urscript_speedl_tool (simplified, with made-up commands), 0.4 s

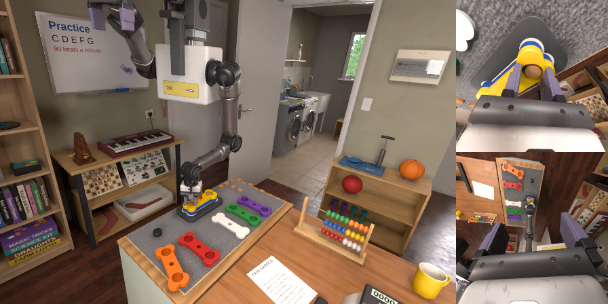R -321 -55 723, 0 100 0, -93 0 38, 94. L -143 682 961, 0 100 0, -100 0 5, 37. Base. Camera 763, 2 39 92, 100 -6 0

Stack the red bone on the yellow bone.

right: speedl(in_tool([0.000, 0.000, 0.000, 0.00, 0.00, 0.00]), a=5)
right: rq_move(0)
left: speedl(in_tool([0.098, 0.014, -0.032, 0.00, 0.00, -0.35]), a=5)
left: rq_move(46)
set_base([0.000, 0.000, 0.000])
